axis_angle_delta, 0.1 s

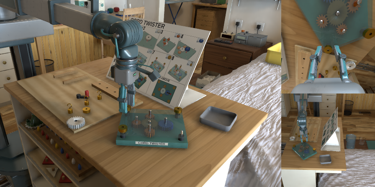R 861 67 59, 0 0 -100, 30 -95 0, 38. Base. Camera 1342 -390 430, -61 66 -44, 73 69 2

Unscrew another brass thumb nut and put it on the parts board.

position: 0.0 0.0 -0.2
base: 0.0 0.0 0.0
